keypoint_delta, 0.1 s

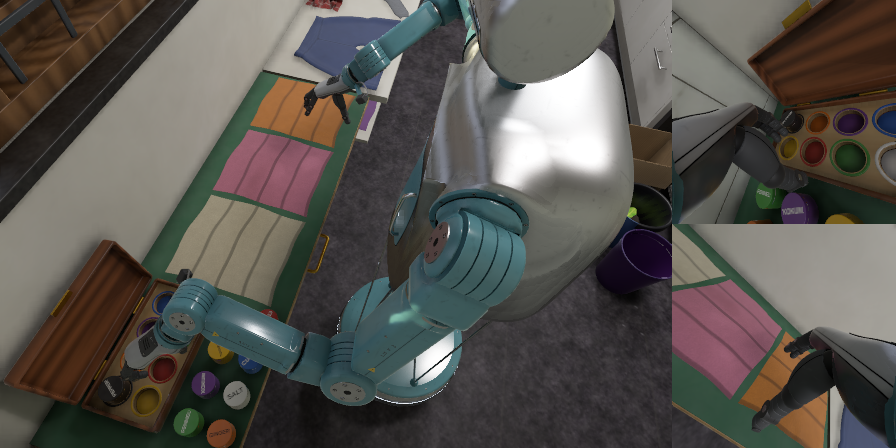R 8 793 860, 0 100 0, -96 0 29, 96, tips 15 -12 123, 21 106 124, 4 106 125. L -306 807 188, -1 100 0, 88 1 47, 62, tips 15 -8 125, 21 -86 125, 4 -86 125. Base. Camera 1696, 3 85 53, 100 -4 0

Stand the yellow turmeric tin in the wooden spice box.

L542501518501499500501501500t500500499m500500500 B500500500
